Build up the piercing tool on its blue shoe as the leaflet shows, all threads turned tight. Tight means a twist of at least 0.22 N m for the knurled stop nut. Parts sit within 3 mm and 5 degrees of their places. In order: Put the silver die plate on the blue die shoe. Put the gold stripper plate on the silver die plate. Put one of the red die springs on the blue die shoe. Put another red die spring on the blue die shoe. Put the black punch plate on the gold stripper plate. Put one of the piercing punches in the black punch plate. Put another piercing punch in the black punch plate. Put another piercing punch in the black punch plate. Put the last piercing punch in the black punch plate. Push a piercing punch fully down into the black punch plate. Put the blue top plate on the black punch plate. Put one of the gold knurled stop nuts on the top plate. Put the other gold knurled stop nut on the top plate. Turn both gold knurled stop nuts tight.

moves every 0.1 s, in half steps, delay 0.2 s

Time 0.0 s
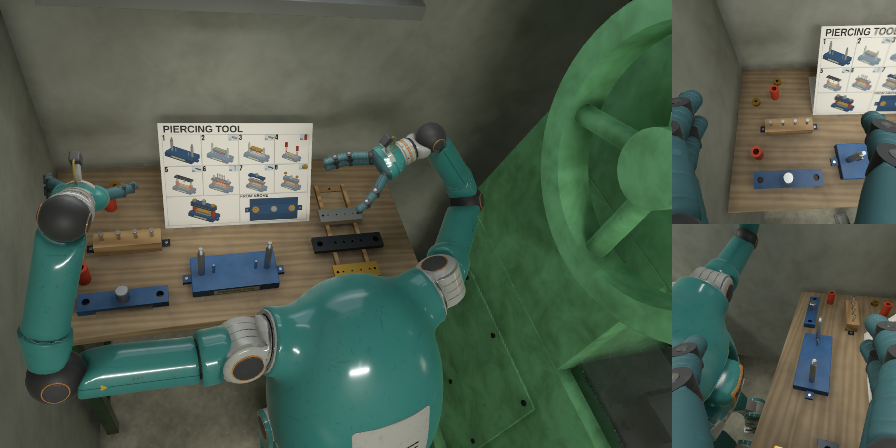C550 R545710448418533453451502587126t500425646i512574647m488574647e639749482 L418700416482558579598507517126t500575645i512426647m488426647e421732333

hold
R501492497 L501492497
R503476496503500501500e504476494 L502476495503500501500e498486505
R502458495e506456486 L504456494e497468504
R503446492503500501500e506444481 L504442494503500501500e503450496
R502444495e503444483 L502442495e505444493
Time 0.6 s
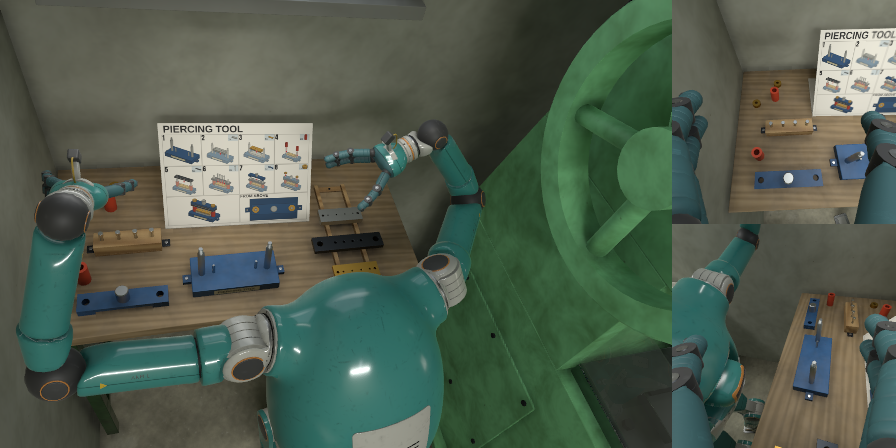C550 R546706447418533453451501587126t500425646i512574647m488574647e639747482 L418696415482557580598507517126t500575645i512426647m488426647e421730334

R501448497500500500500e502448481 L503446496501500502500e507446487
R500458500e504458478 L502458499e508452480
R500462500e503460474 L501462502500500500500e511450477
R497470504e503468471 L498470505499500498500e513450473
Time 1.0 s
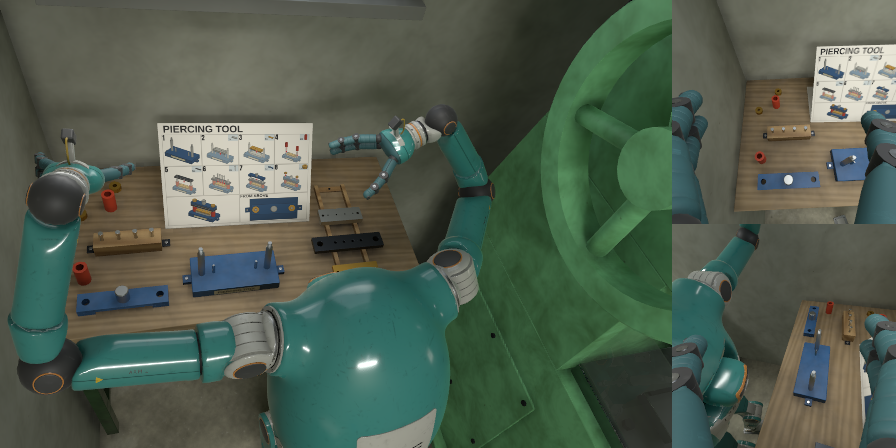C550 R546694446418533453451500587126t500425646i512574647m488574647e640735478 L419684414481556581598508517126t500575645i512426647m488426647e422718333

R496484509497500499500e502480468 L495486512496500497500e513454469
R496504513496500497500e499498480 L492508515495500498500e507476483
R496510511
R496508506497502499500
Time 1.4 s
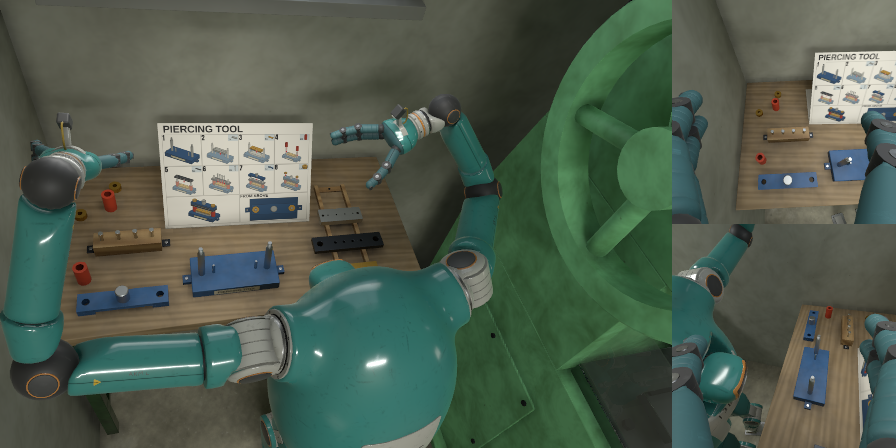C550 R546688447418533453450501587126t500425646i512574647m488574647e640727472 L418678415482557580598507517126t500575645i512426647m488426647e425708327

R501492497
L503494496
hold
L504498503500502500500
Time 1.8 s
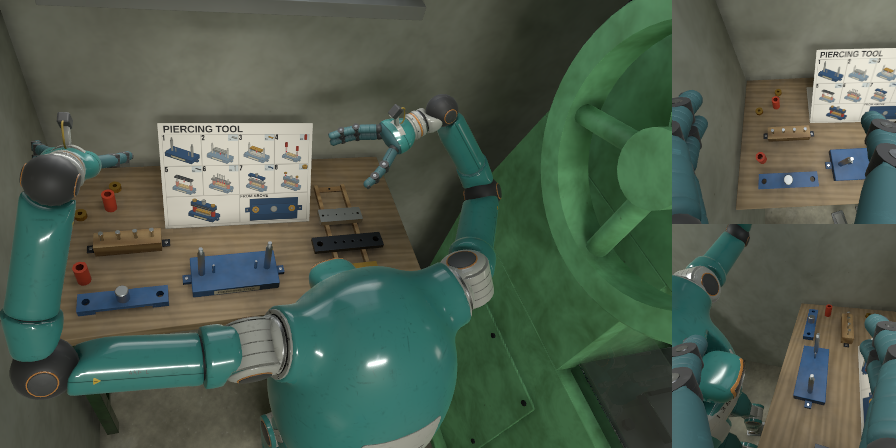C550 R545690448418533453451502587126t500425646i512574647m488574647e640729471 L417680417482558579598507517126t500575645i512426647m488426647e425707327

L513498512503506501500
R500498500 L525498523504510504500
L537500533507516505500e503492496
L550500542510522506500e504490494
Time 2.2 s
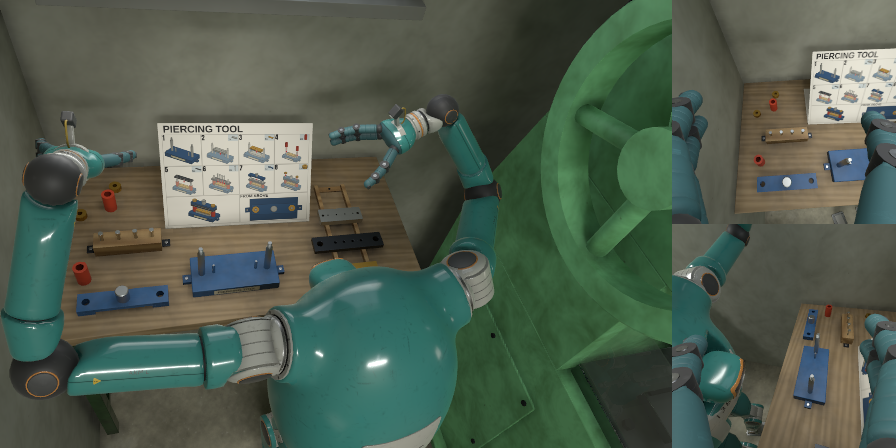C550 R545690448418533453451502587126t500425646i512574647m488574647e641728471 L420680418484557580599508514126t500575645i512426647m488426647e425707327

L561504550511526508500e504486496
L573510555512528505500e504486496
L584514556514532502500e504486496
L591516552515534499500e504484496
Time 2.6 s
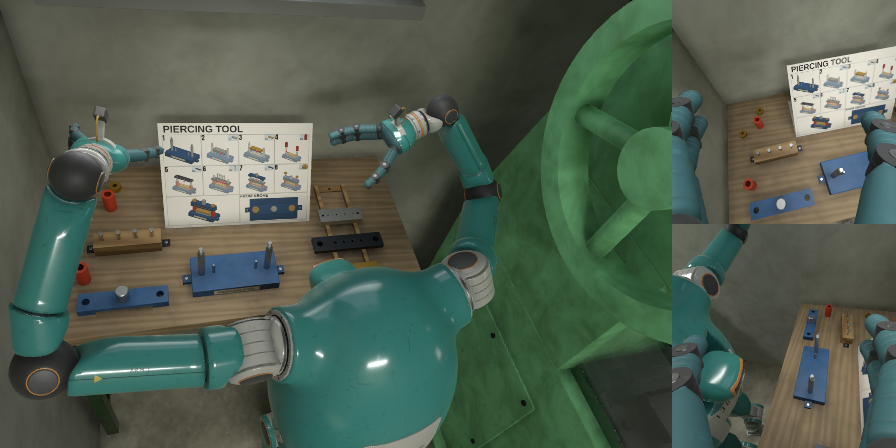C550 R545690448418533453451502587126t500425646i512574647m488574647e640728471 L432681428495551586599512498126t500575645i512426647m488426647e426704326

L597520550516534496500e505482497
L599524544519532493500e506482499
L596528539518530487500e504486500
L590524531519526484500e505484502
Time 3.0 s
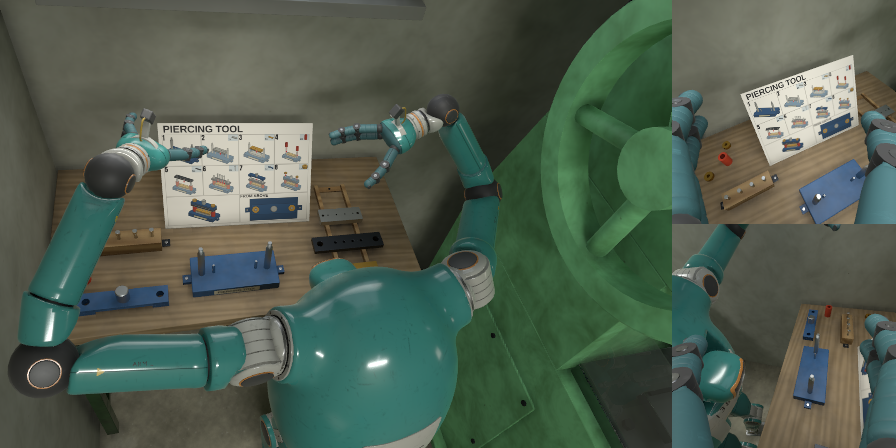C550 R545690448418533453451502587126t500425646i512574647m488574647e641728471 L452685440518542589596512475126t500575645i512426647m488426647e427700325

L580526525515522481500e505480502
L570524519514518479500
L557522516514512479500
L544522511512506478500
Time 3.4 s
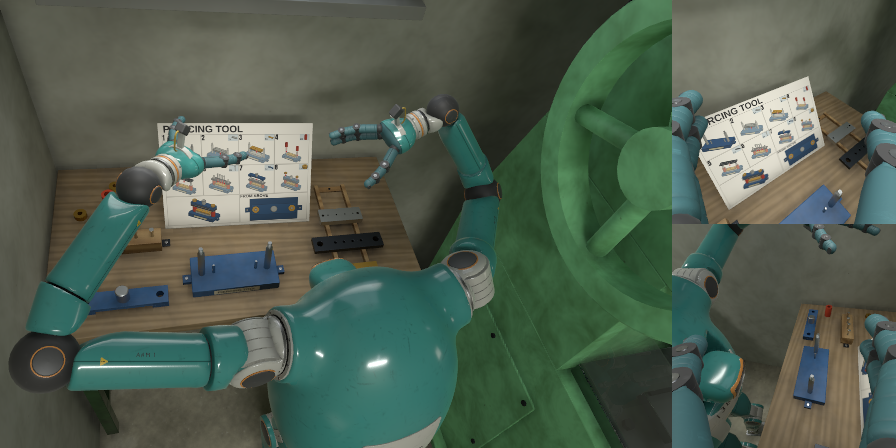C550 R545689448418533453451502587126t500425646i512574647m488574647e641728471 L471691446538528588591505459126t500575645i512426647m488426647e429695325

L533518508510502479500
L523518506509498482500
L516516505506496486500
L509512504505498488500
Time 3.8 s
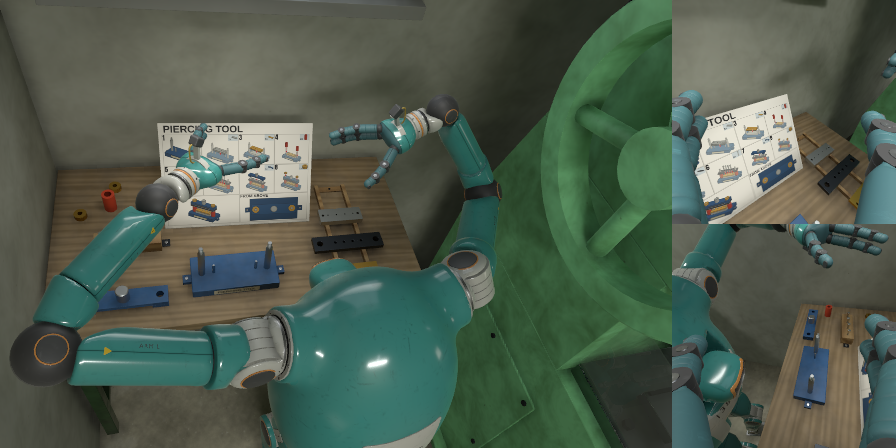C550 R545689448418533453451502587126t500425646i512574647m488574647e641728471 L481695449545514588590494456126t500575645i512426647m488426647e430691326

L505508502503498492500
hold
L502498499502500499500
hold
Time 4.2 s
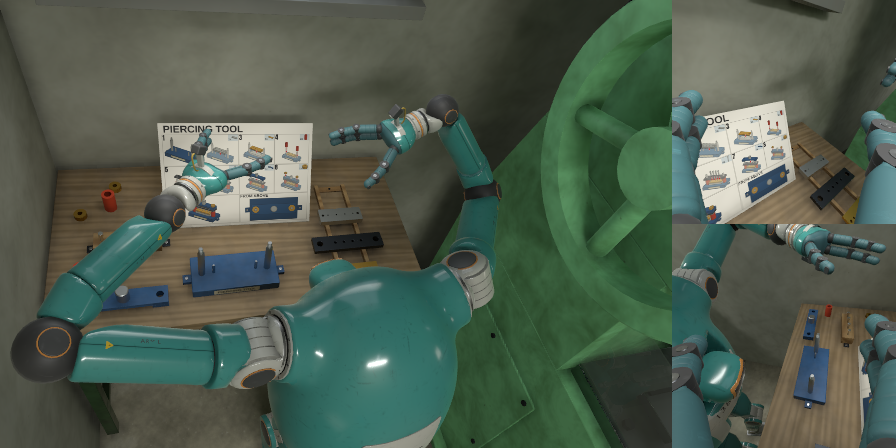C550 R545689448418533453451502587126t500425646i512574647m488574647e640729471 L483697450543508590590488458126t500575645i512426647m488426647e430690327

hold
hold
hold
L500496500502500499500
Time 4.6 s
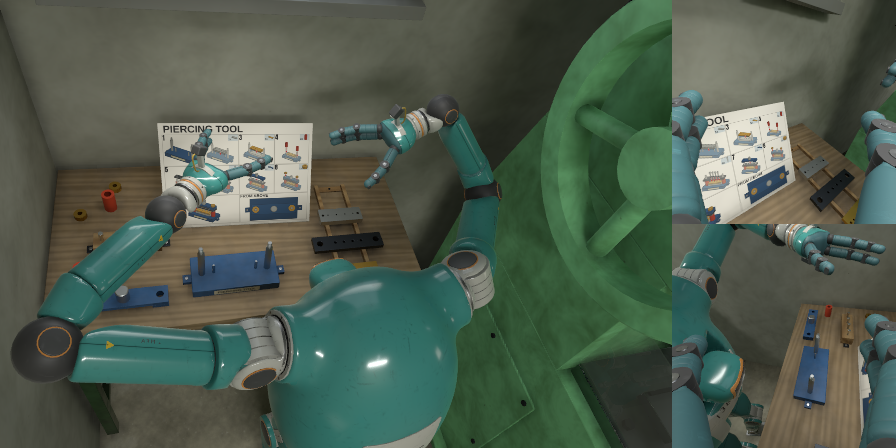C550 R545689448418533453451502587126t500425646i512574647m488574647e641728471 L483698450543507590590488458126t500575645i512426647m488426647e430689327

L496492500503498496500
L489486501504496491500
L483476502507494483500
L479470502509492478500
L471466501512490474500
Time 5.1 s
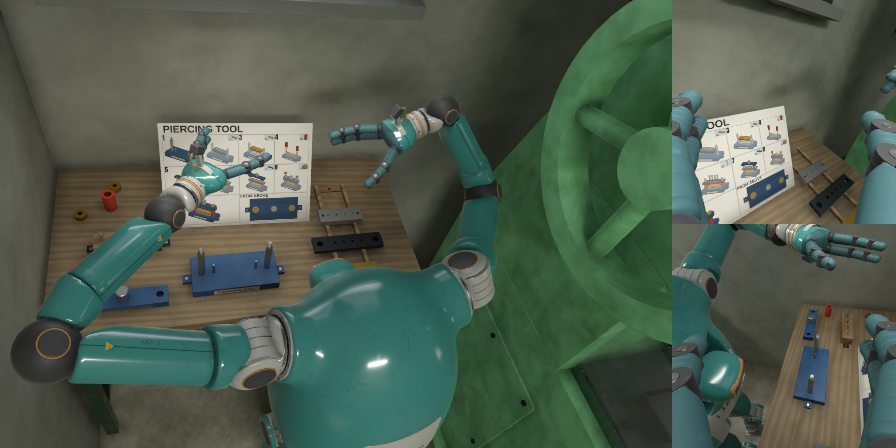C550 R545689448418533453451502587126t500425646i512574647m488574647e641728471 L481696450542504591590486459126t500575645i512426647m488426647e430691327

L463462503512490470500e487534497
L455458505512488462500e485542501
L450462507514486457500e484544508
L444468508512484453500e485544510
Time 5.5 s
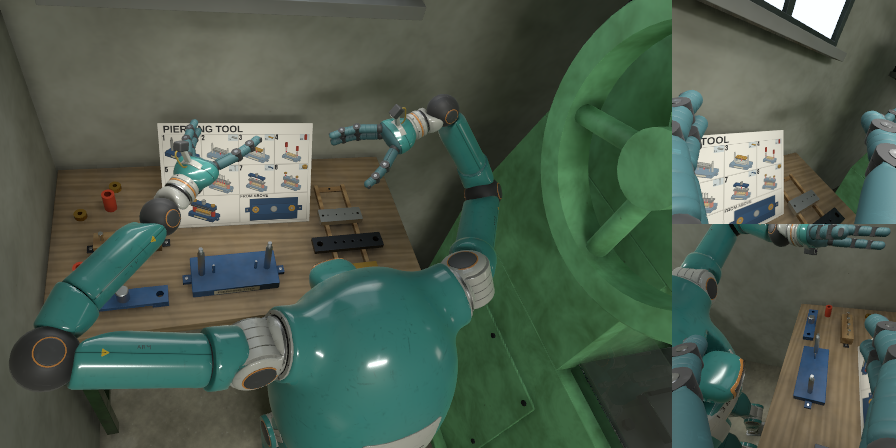C550 R546689448418533453451502587126t500425646i512574647m488574647e640728471 L475688450535489593588471463126t500575645i512426647m488426647e428696326

L441476512510484453500e484546517
L439488517506484450500e485552523
L442504523502484445500e485554532
L451520531494484445500e484552544
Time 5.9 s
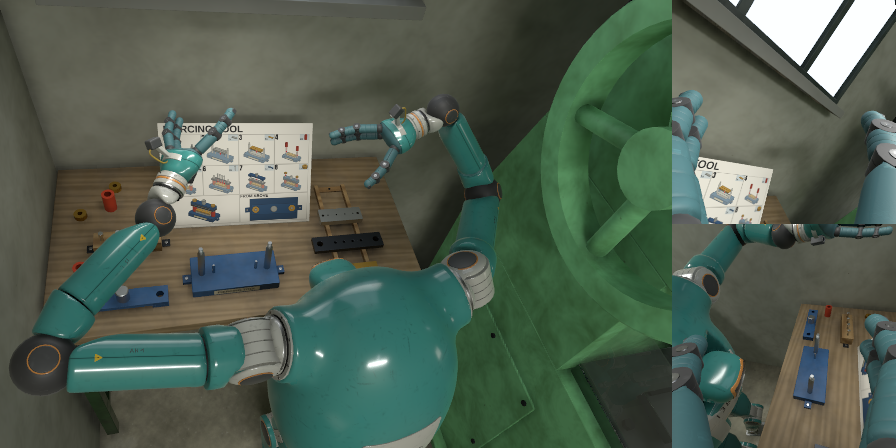C550 R545689448418533453451502587126t500425646i512574647m488574647e640728471 L463680452518472594578446469126t500575645i512426647m488426647e425706328

L469532536489488447500e489544553
L482564549478490448500e489546566
L506564551474494453500e494534572
L532584555465500457500e498528580
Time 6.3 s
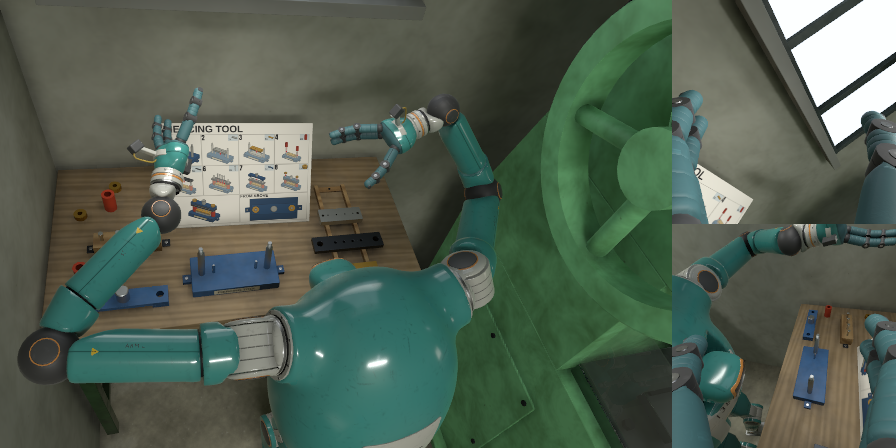C550 R545690448418533453451502587126t500425646i512574647m488574647e640728471 L452685459495473596553418479126t500575645i512426647m488426647e422717338

L557590552457504463500e501518587
L582596546452508471500e507510593
L602598534448514481500e513500597
L615596516445518492500e518490594
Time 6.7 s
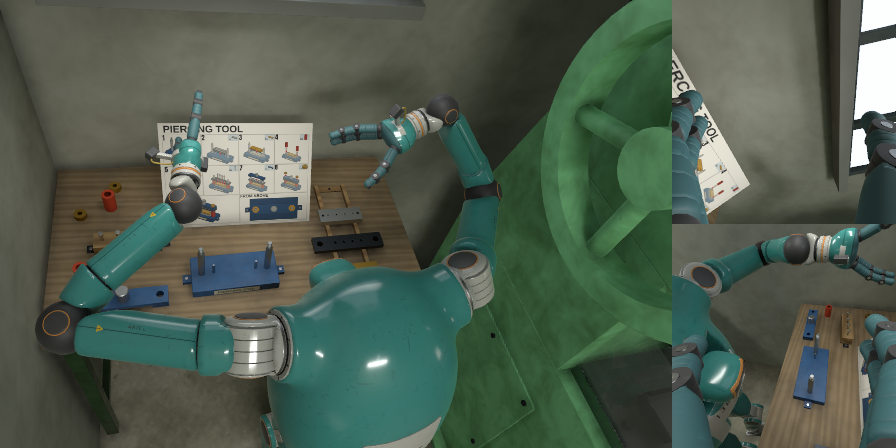C550 R545689448418533453451502587126t500425646i512574647m488574647e640728471 L457702470489500599524403503126t500575645i512426647m488426647e421724355

L623598499441522498500e524482596
L619588483444524508500e530470590
L613588466441526516500e535466588
L600574450445526523500e538460579
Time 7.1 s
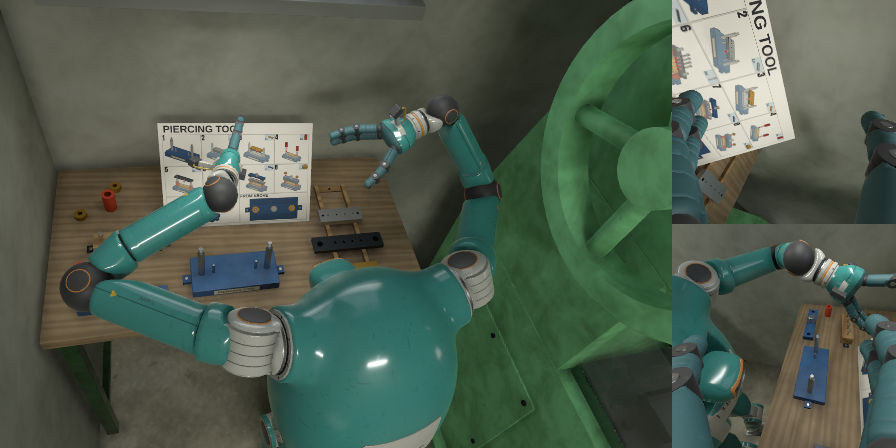C550 R545689448418533453451502587126t500425646i512574647m488574647e640728471 L481724474501540592518410539126t500575645i512426647m488426647e425722376

L583568438446526527500e540458571
L565560434451526531500e541456564
L547548434456524533500e542456557
L532538435461522533500e541458551
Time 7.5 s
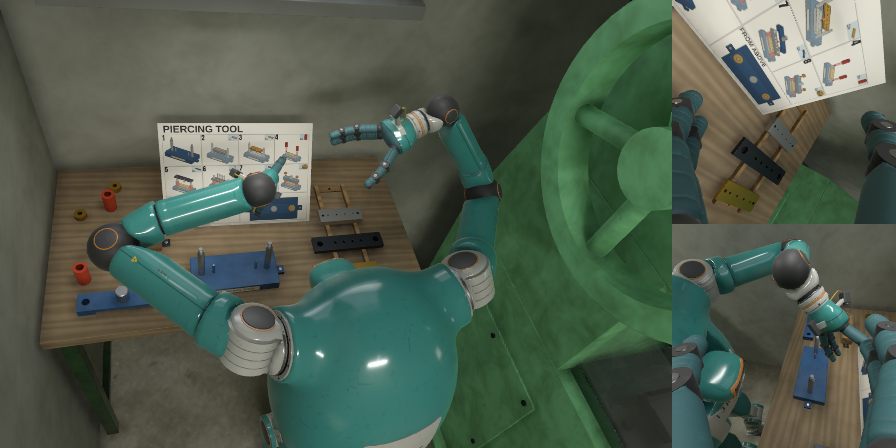C550 R545689448418533453451502587126t500425646i512574647m488574647e641728471 L503742463507574567541437566126t500575645i512426647m488426647e433714393

L519530439465518533500e539460541
L510522444469516531500e538462535
L503512452474514529500e533466526
L498510461479512524500e527474522
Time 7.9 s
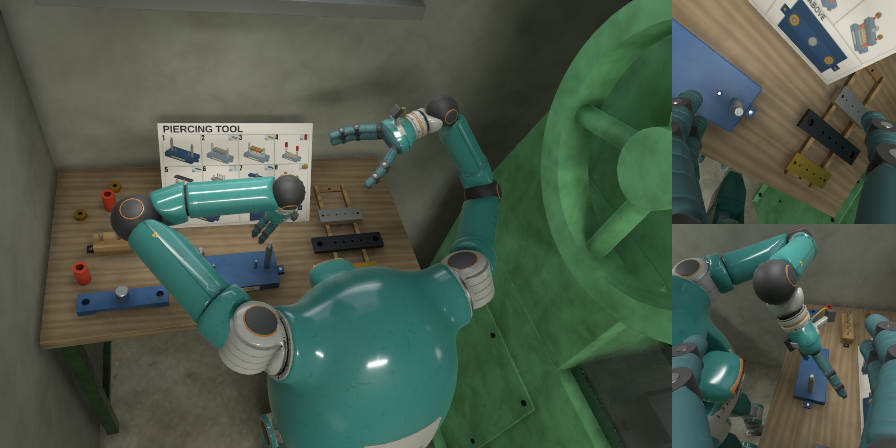C550 R545690448418533453451502587126t500425646i512574647m488574647e640728471 L510752449494591542564471571126t500575645i512426647m488426647e442705404

L496506470485508519500e522478516
L496504479488506513500e514486511
L498500487493504508500
hold
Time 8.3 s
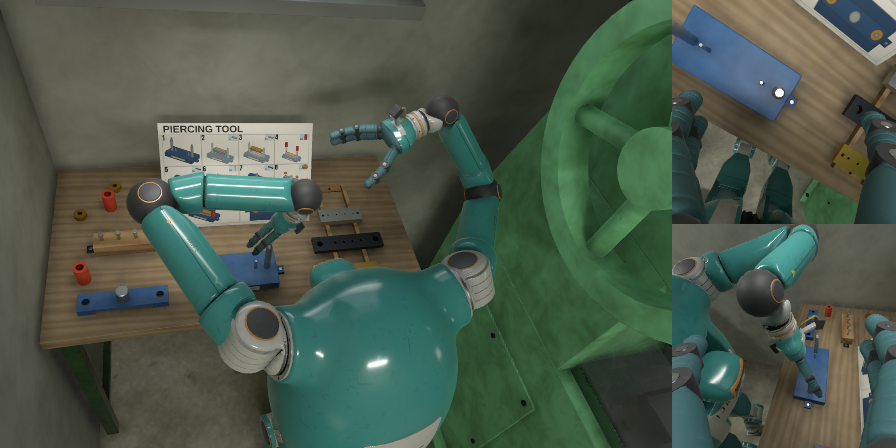C550 R545690448418533453451502587126t500425646i512574647m488574647e640728471 L510754439480594528573495568126t500575645i512426647m488426647e448699409

hold
hold
B500501500
B499505500
B497510500
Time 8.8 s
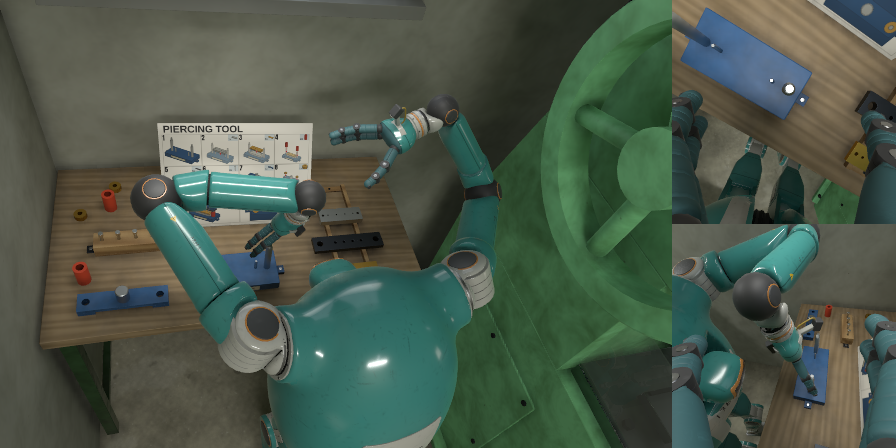C550 R545689448418533453451502587126t500425646i512574647m488574647e640728471 L509754438477594526575500566126t500575645i512426647m488426647e450698410

B495516500
B493521501
B492526501
B491530501
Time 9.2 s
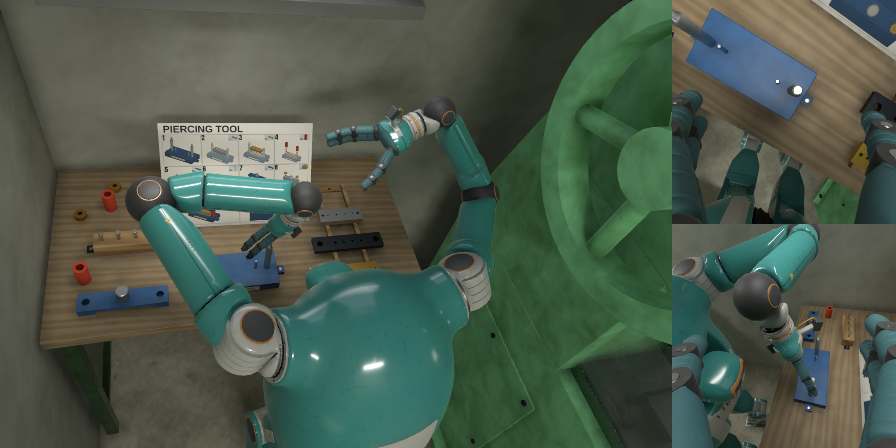C550 R543689446418533453451502587126t500425646i512574647m488574647e637728469 L507754436477594525575500567126t500575645i512426647m488426647e446698407

B490533501
B489535501
B489536500
B489536500
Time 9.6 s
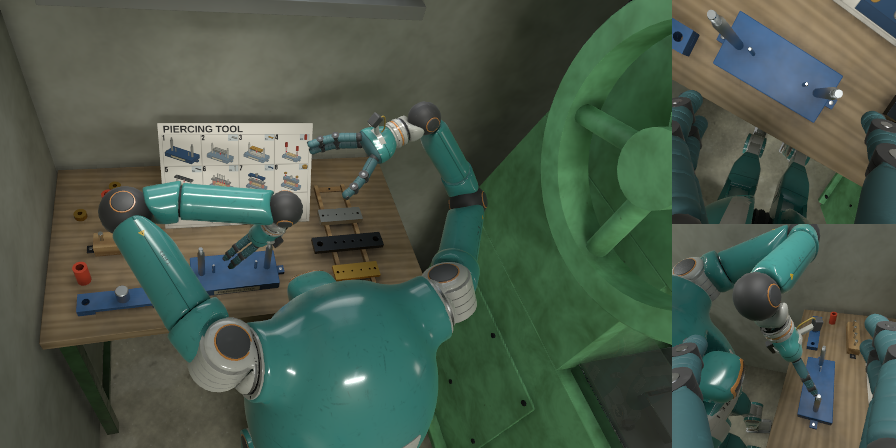C550 R532689437418533453451502587126t500425646i512574647m488574647e627728460 L496754427477594525574500567126t500575645i512426647m488426647e436698399

B489535501
B490532501
B491530501
B492527501
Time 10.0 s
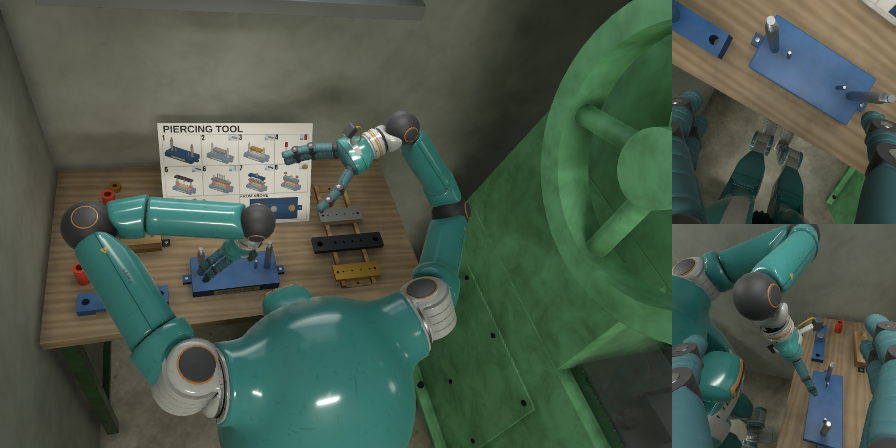C550 R519689426418533453451502587126t500425646i512574647m488574647e614728450 L483754416477594525574500567126t500575645i512426647m488426647e423698388

B493523501
B495518500
B496512500
B498507500
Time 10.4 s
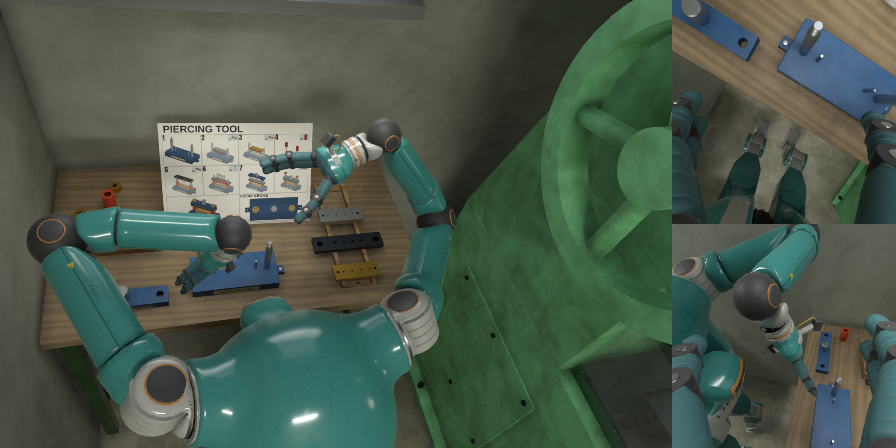C550 R509689418418533453450502587126t500425646i512574647m488574647e604728442 L473754408477594525574500567126t500575645i512426647m488426647e414698380

hold
hold
hold
hold
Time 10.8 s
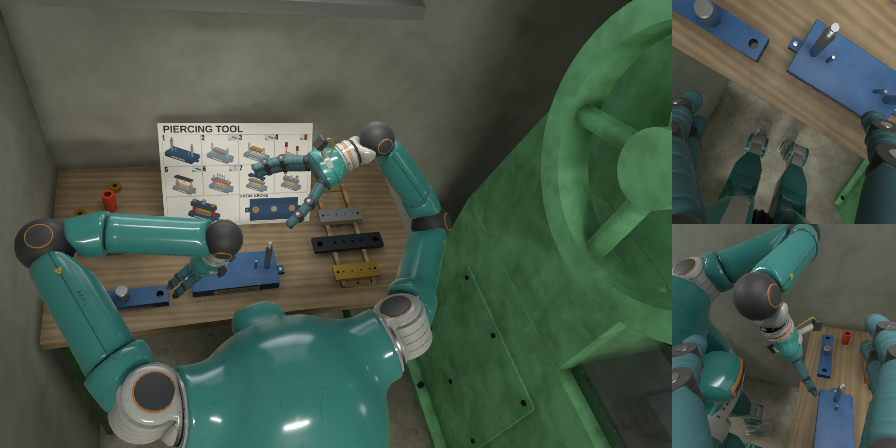C550 R506689416418533453451502587126t500425646i512574647m488574647e601728440 L470754406477594526574500567126t500575645i512426647m488426647e411698377

hold
R507514510501500497500t500503500i500497500m500497500 L492498511501496497500t500497500i500503500m500503500
R517530525503502492500t500512500i500489500m500489500 L486498525504490496500t500488500i500512500m500512500
R528546542504502487500i500488500m500488500 L479498542505484493500t500488500i500512500m500512500
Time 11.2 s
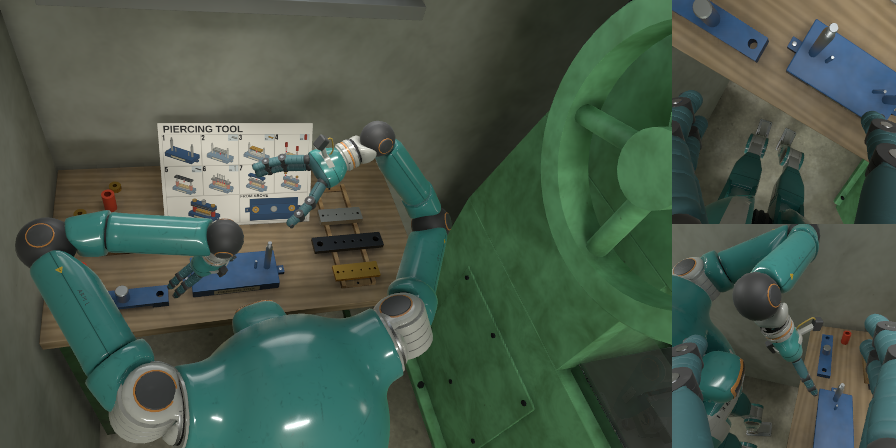C550 R506689416418533453450502587126t500425646i512574647m488574647e601728440 L471754406477594525574500567126t500575645i512426647m488426647e411698378

R537560555507504483500t500510499i500489499m500489499 L472496555506478490500t500490500i500511500m500511500
R540570562508504480500t500507499i500490499m500490499 L466494562507476487500t500493500i500511500m500511500
R541574564507504479500t500506500i500489500m500489500 L462492566509474487500t500494500i500511500m500511500
R542574566507504479500t500506500i500488500m500488500 L461494569511472486500t500494500i500511500m500511500
